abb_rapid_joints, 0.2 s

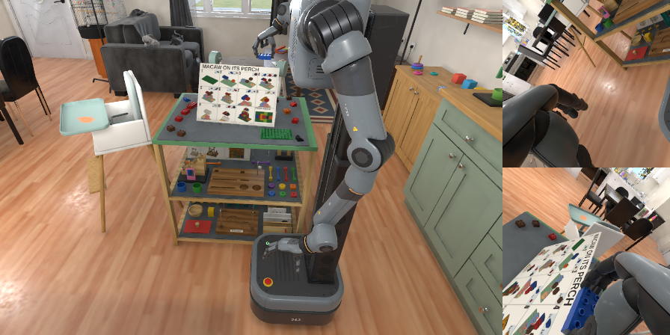R joints -48 25 59 133 71 -78 -19, 203 -573 1137, -1 -1 -100, 99 -15 -1, 57, tips 17 8 124, 27 82 125, 6 82 125, -14 43 56. L joints -28 24 -46 55 42 29 -40, 112 262 616, 19 14 -97, -85 52 -9, 96, tips 17 13 122, 29 -106 123, 6 -107 125, -18 -107 121. Torso joints 850. Base. Camera 226 925 1520, 2 -81 -59, -100 -3 2
T_ROB_R: MoveAbsJ [-47.9,24.7,59.4,133.2,71.2,-77.6,-18.8], vmax, fine, tool0;
T_ROB_R: g_MoveTo 57.3;
T_ROB_R: Set_thumb [17.0,7.7,123.7];
T_ROB_R: Set_index [26.7,81.5,124.9];
T_ROB_R: Set_middle [5.6,81.6,124.6];
T_ROB_R: Set_ring [-13.6,42.8,56.2];
T_ROB_L: MoveAbsJ [-28.1,23.5,-45.5,55.4,42.2,29.5,-40.4], vmax, fine, tool0;
T_ROB_L: g_MoveTo 96.0;
T_ROB_L: Set_thumb [16.9,12.7,121.9];
T_ROB_L: Set_index [29.1,-106.0,123.5];
T_ROB_L: Set_middle [5.6,-107.0,124.6];
T_ROB_L: Set_ring [-18.0,-107.0,121.0];
Set_torso [850.5];
Set_base [0.0,0.0,0.0];

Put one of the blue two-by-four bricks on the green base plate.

T_ROB_R: MoveAbsJ [-49.6,17.5,50.4,139.1,64.2,-73.4,-20.3], vmax, fine, tool0;
T_ROB_R: g_MoveTo 42.4;
T_ROB_R: Set_thumb [19.5,40.9,118.2];
T_ROB_R: Set_index [25.8,64.7,122.6];
T_ROB_R: Set_middle [5.6,65.2,121.2];
T_ROB_R: Set_ring [-13.4,42.4,56.6];
T_ROB_L: MoveAbsJ [-28.0,23.5,-45.6,55.3,42.2,29.6,-40.3], vmax, fine, tool0;
T_ROB_L: Set_middle [5.6,-106.9,124.6];
